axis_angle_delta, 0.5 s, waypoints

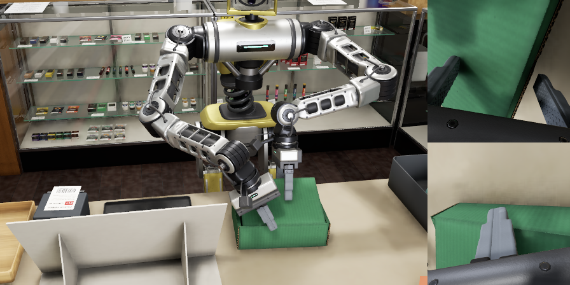R 575 -57 93, 13 46 -88, 0 -89 -46, 0. L 445 13 99, 29 -2 -96, -95 7 -30, 87. Base. Camera 1477 -344 818, -87 14 -47, 15 99 0

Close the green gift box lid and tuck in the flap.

right position: -4.6 -9.6 4.9; rotation: -0.61 -0.40 0.69 17.5; gripper: 3.6
left position: -1.4 0.1 -1.8; rotation: 0.07 1.00 0.02 15.2; gripper: 8.6
base: 0.0 0.0 0.0
